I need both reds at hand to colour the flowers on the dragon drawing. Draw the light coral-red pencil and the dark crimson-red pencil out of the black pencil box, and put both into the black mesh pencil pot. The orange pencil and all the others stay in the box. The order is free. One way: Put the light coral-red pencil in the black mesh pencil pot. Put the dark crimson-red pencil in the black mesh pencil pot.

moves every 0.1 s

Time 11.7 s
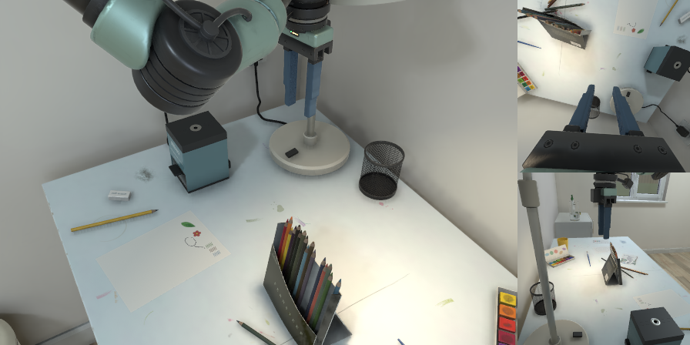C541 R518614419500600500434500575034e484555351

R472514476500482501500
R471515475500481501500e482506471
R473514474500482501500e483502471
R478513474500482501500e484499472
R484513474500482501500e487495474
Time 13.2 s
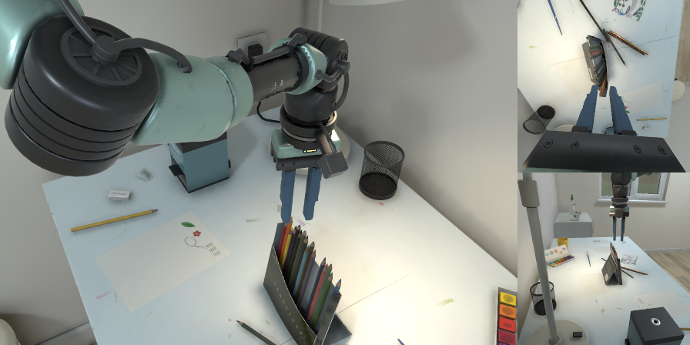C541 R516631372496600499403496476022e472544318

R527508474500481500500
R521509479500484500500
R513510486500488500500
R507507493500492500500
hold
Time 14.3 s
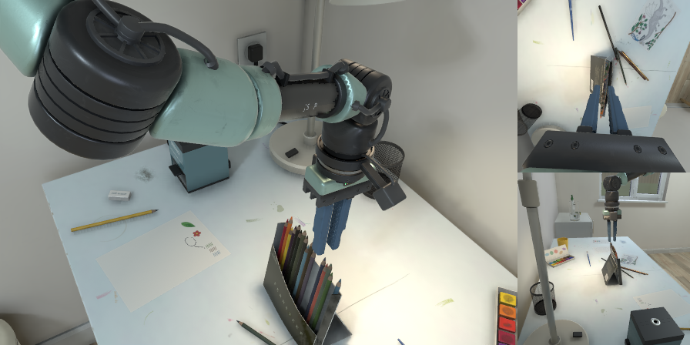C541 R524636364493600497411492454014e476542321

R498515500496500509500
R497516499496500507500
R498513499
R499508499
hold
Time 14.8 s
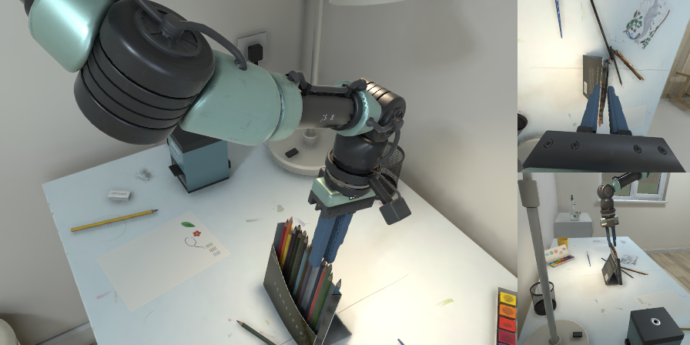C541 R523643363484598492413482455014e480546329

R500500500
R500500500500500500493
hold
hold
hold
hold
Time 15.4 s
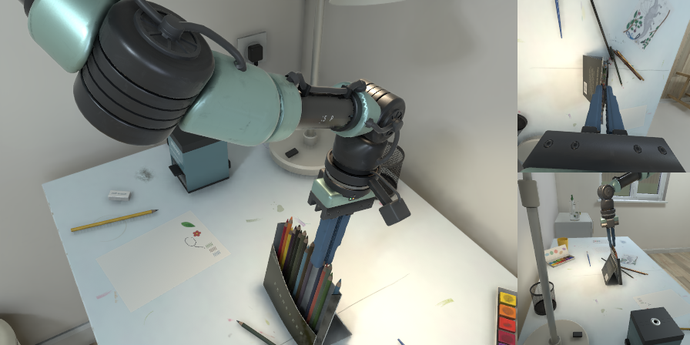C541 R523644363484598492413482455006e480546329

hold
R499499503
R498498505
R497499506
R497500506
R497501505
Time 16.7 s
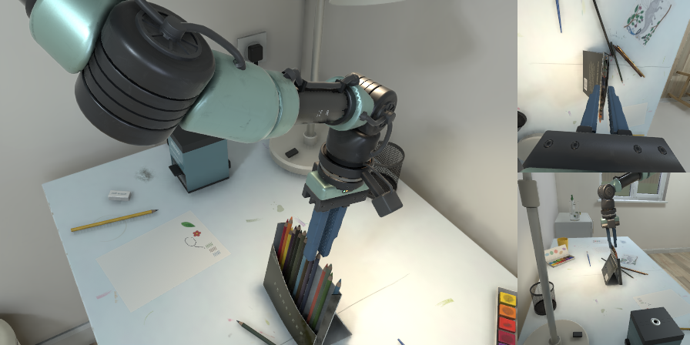C541 R521643367484598492413482455014e480546329

R504504491
R505504489
R504504490
R502502495
hold
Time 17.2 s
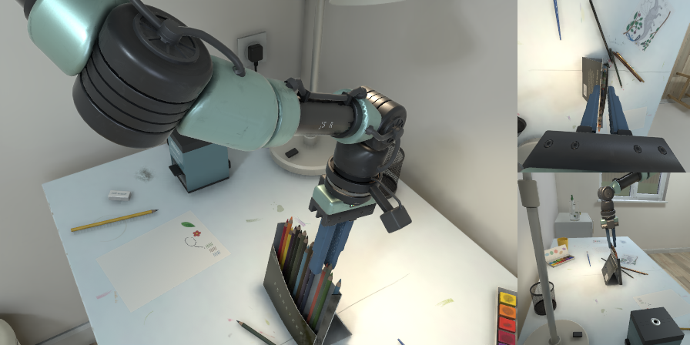C541 R523645362484598492413482455014e480546329

hold
R500500500500500500486
hold
hold
hold
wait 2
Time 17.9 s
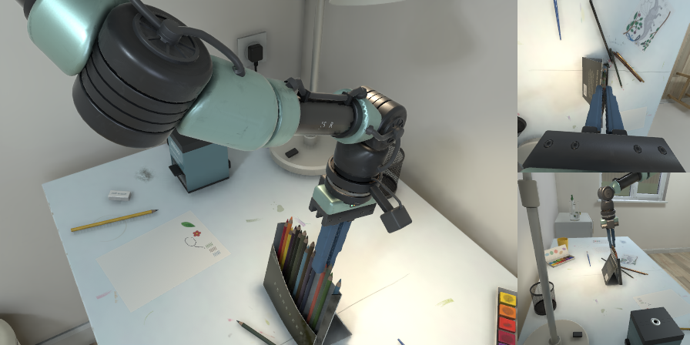C541 R523645362484598492413482455006e480546329

R500496500500500499500e500495496
R499491499501500498500e498492490
R498484498502500496500
R497479498503500496500
R497482498502500497500
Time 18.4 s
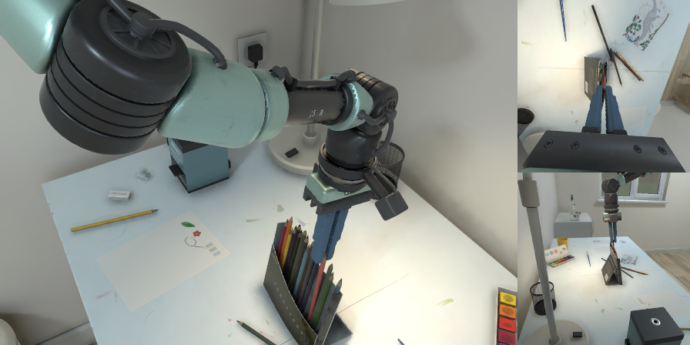C541 R522637361490599495412489454006e477542322

R498488499501500498500
R499494500
hold
hold
R499494499501500498500
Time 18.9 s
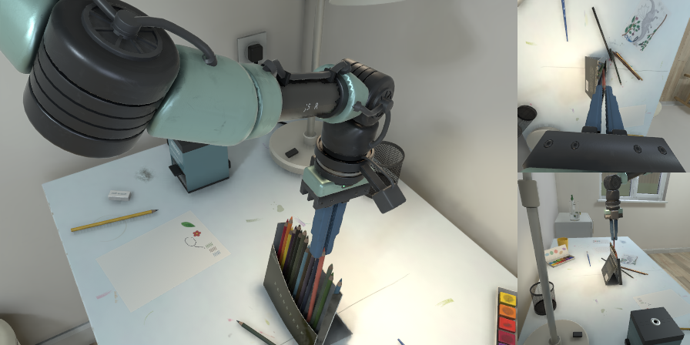C541 R522635361491600496412490454006e475541320

R497485498502500495500
R493473496504500492500
R490462495506500490500
R487454495507500487500
R486452496506500486500
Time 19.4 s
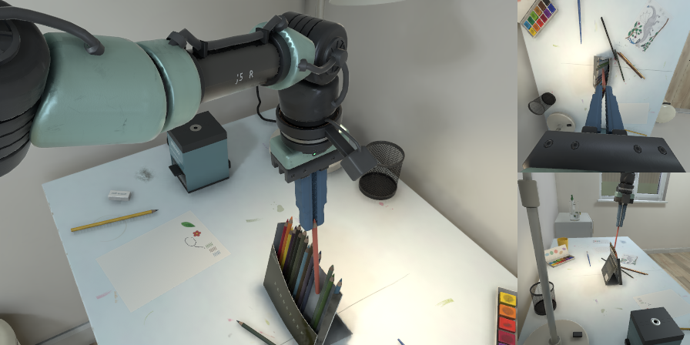C541 R517616359512599505412512455006e461534305

R486454500506500486500
R488460507506500485500
R493477523505500487500
R498495539504500490500
R503507547503500492500
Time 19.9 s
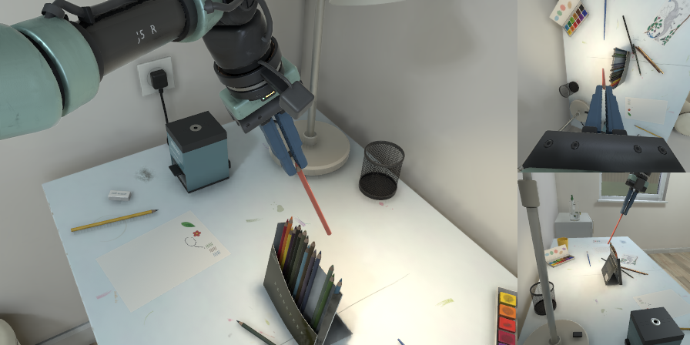C541 R513602371535593514418537457006e448533300

R506513547503500494500
R508515547503500495500
R510515546502500495500
R513514545502500495500
R516513545502500495500
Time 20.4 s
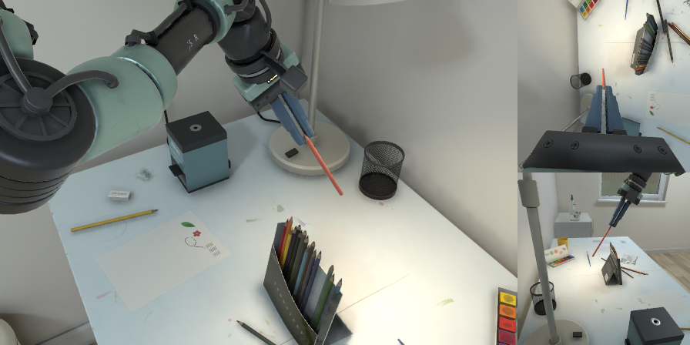C541 R519610397543588517422546459006e461549314

R518512544502500495500
R519512543502500495500
R522512542502500495500
R524512541502499495500
R525511540502499496500
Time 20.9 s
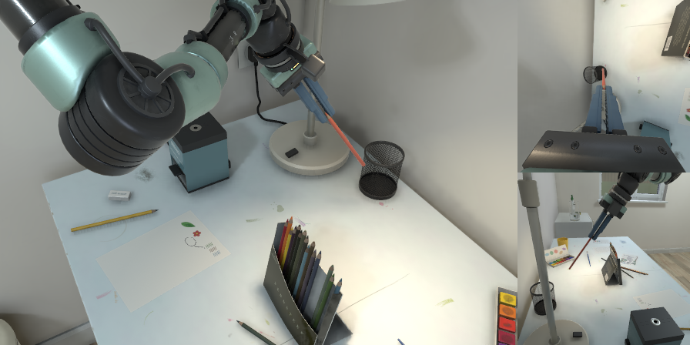C541 R530617420550584520426554460006e472558334

R525511540502500496500
R525510539502500496500
R523509535502500496500
R517506525501500497500
R510503515501500498500
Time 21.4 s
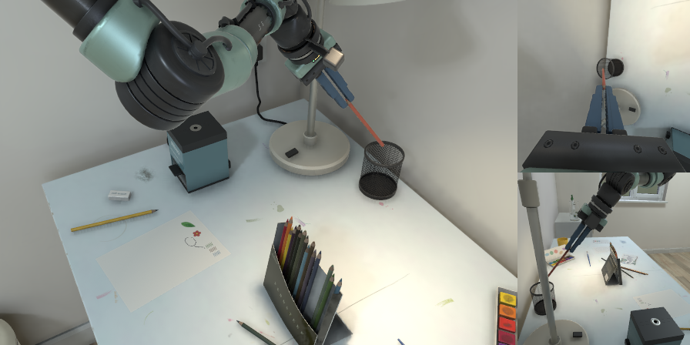C541 R541623438555581522429559461006e480561354

R506501507
hold
hold
hold
R502505500
R505511501499500501500
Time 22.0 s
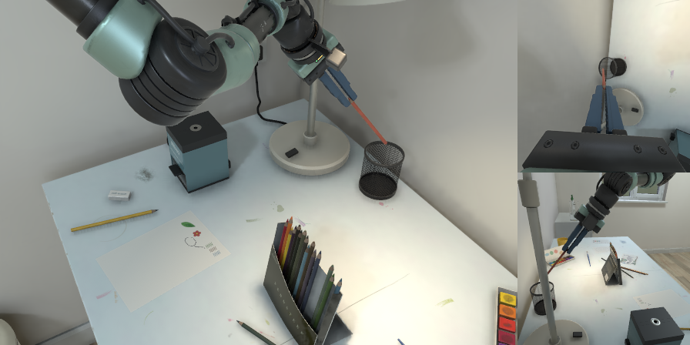C541 R543624439556580522429560462006e480561356

R509521504498500503500
R512530505498500504500
R514536507498500505500
R515538507498500505500
R513532505498500504500
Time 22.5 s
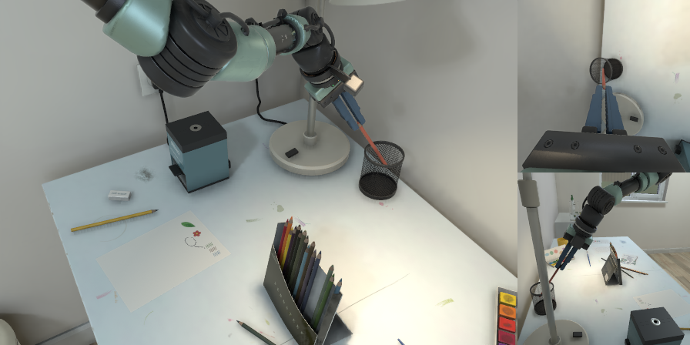C541 R549640442549585519425552460006e483559369

R510524504498500503500
R507516503499500502500
R505510502500500502500
R502505500
hold
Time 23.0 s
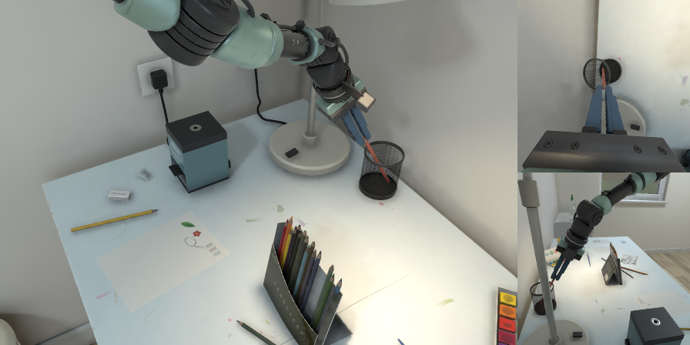C541 R553649444545587517423548459006e483558380

hold
R500500500
hold
R500500500500500500516
hold
hold
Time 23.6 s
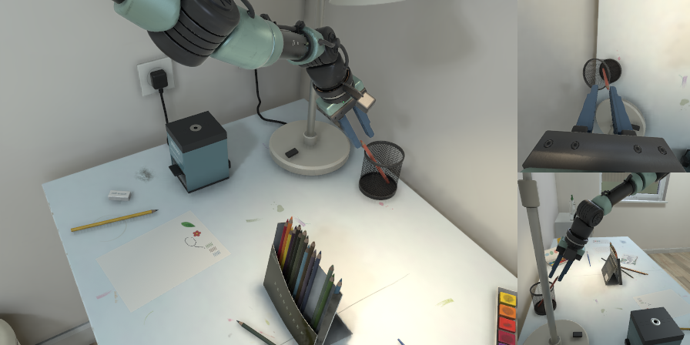C541 R553649444545587517423548459021e483558380

hold
hold
hold
R497494499
R492486496499500501500
R484477490498500503500
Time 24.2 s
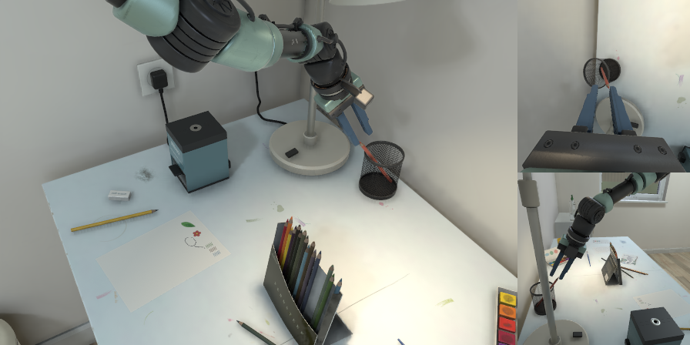C541 R551646443545588517422548458022e483558376

R475471483498500505500e502501460
R469474474498500506500e498502456
R466482466497500507500e492504457
R465492461497500508500e487505460
R466498458497500509500e485504462
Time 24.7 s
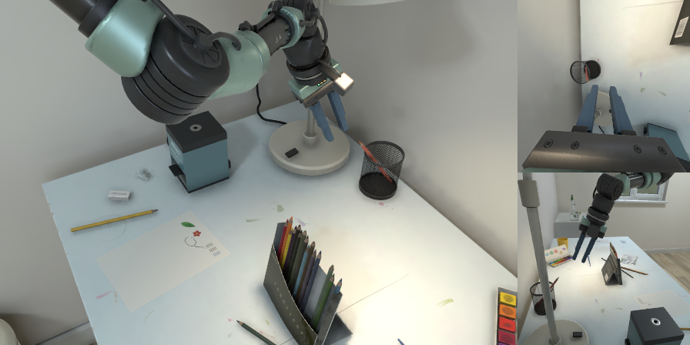C541 R535634428535593513418537457022e480560353

R467501456496500510500
R469503454495500511500
R473503453495500512500
R475503452495500513500
R478503453495500514500
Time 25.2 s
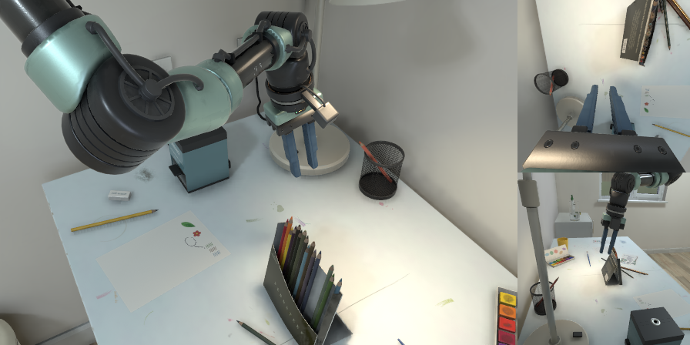C541 R519635403516599506412517455022e472559334

R482503456495500514500
R488502466496500510500
R493502479497500507500
R496501490
hold
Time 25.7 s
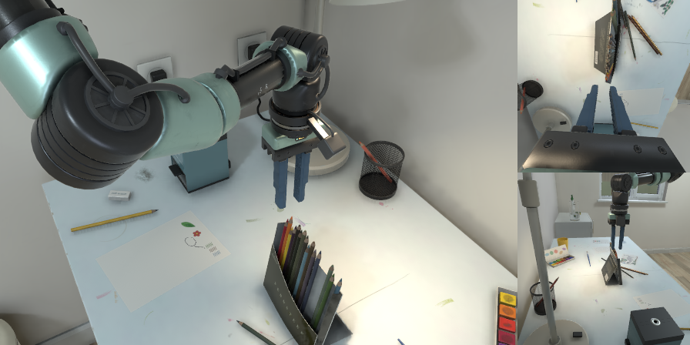C541 R512636387499600500411499454022e469556328

R500500500
hold
R500500500499500500492
R500502500498500503500
R500505500497500506500
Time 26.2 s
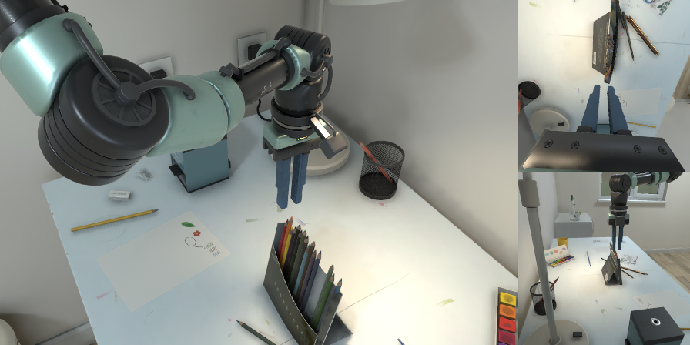C541 R512637387496600498411496454014e470556329

R499509500496500509500
R498513499495500510500
R497517499496500507500
R497519499498500503500
R497516498
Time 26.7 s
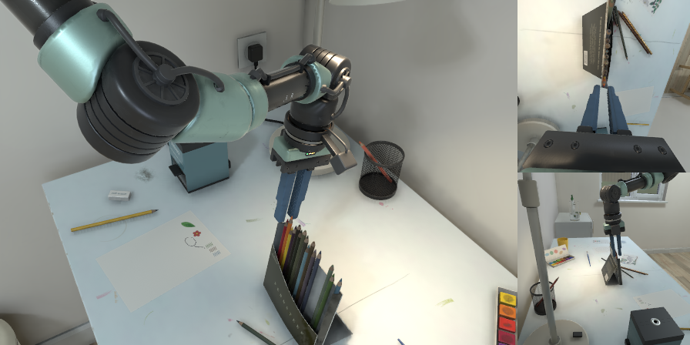C541 R511645387484598492413482455014e475558337

R498511499
R499506499
R500502500
hold
R500500500500500500486
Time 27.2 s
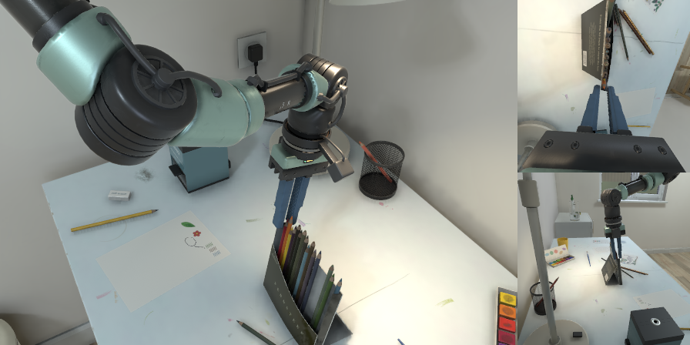C541 R511647386484598492412482455014e475559338

hold
hold
hold
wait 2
R500496500
R500492500501500499500
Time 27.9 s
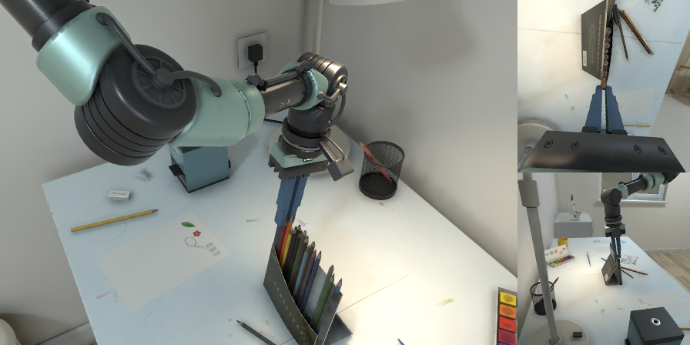C541 R511646386484598492412482455006e475559338

R499486499501500498500
R499482499501500497500
R499484499501500497500
R499490500
R500495500501500500500
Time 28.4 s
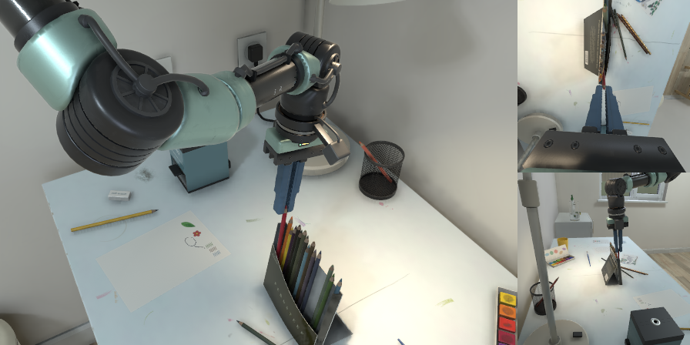C541 R510639386489599494412487455006e473557332

hold
hold
hold
R498494499501500498500
R496486498502500495500e492495484
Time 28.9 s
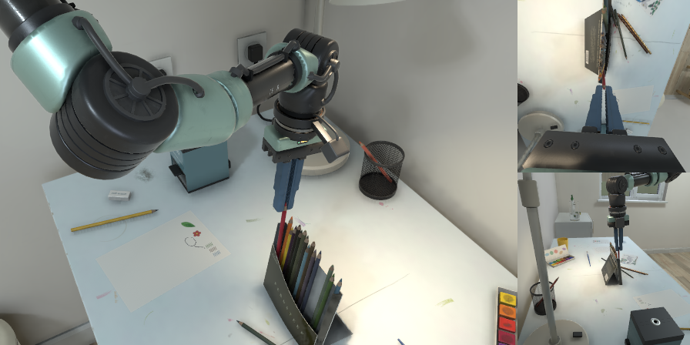C541 R510637386491599495412490454006e472557331

R492475496504500491500e483493473
R488465494507500487500e473491465
R487460493508500485500
R487458494508500486500
R490456498506500489500
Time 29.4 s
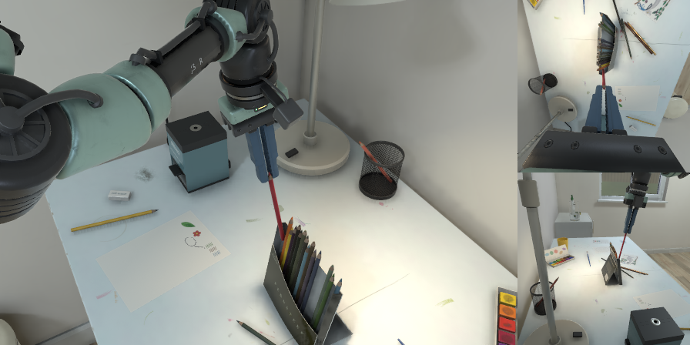C541 R504616382516598508412518455006e457551313

R495458505505500491500
R503476520504500491500
R510497534503500490500
R514509541503500490500e513521524
R516513541504500490500e510522526
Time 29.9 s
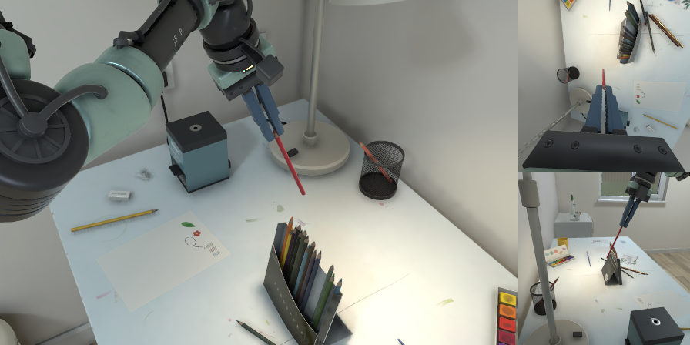C541 R507610397534593515417537457006e458554316

R518512540504500490500e511520527
R521509539504500490500e512517528
R524507537503500491500e512515529
R526506536503500492500
R528504536503500492500
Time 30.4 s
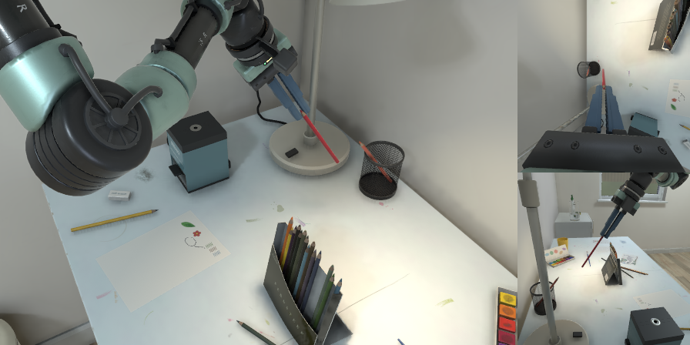C541 R519614416547586520424551460006e465563332

R530502535503500493500
R531501535503500493500
R531501535503500493500
R530501533502500493500
R527501529502500494500
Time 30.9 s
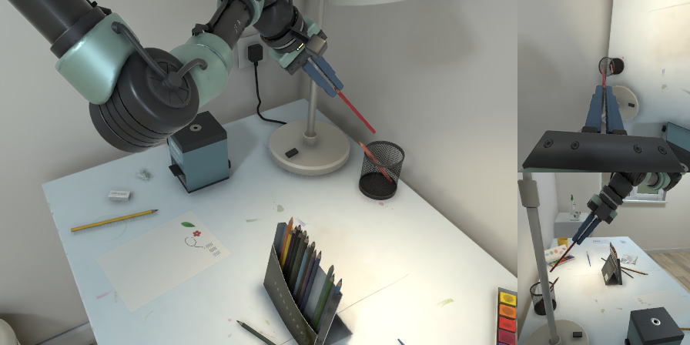C541 R536615437559578523432563462006e473565350

R520500522502500496500
R513500513502499497500
R507499506
R502499502500500499500
hold
